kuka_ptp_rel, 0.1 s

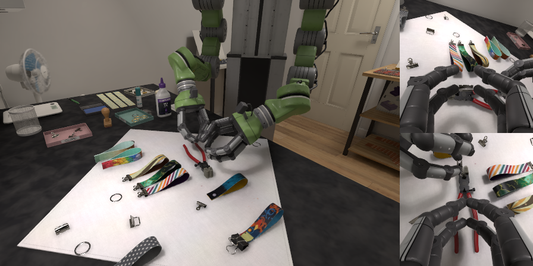R joints 2 -36 56 90 49 -98 85, 495 -130 72, 48 32 -82, 56 -83 1, 0, tips 18 -6 146, 18 7 146, -18 6 146, -18 -7 146. L joints -9 -7 40 68 75 -80 71, 571 -67 92, 35 -80 -49, -77 -54 32, 21, tips 18 18 146, 18 -19 146, -18 -20 146, -18 20 146. Torso joints 662. Base. Camera 1100 56 414, -86 -24 -46, -27 96 0

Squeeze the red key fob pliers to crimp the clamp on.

R: PTP_REL {A1 0.09, A2 0.11, A3 0.01, A4 -0.19, A5 0.29, A6 -0.11, A7 -0.14}
L: PTP_REL {A1 0.13, A2 -0.50, A3 -1.73, A4 1.09, A5 2.04, A6 3.94, A7 -6.42}
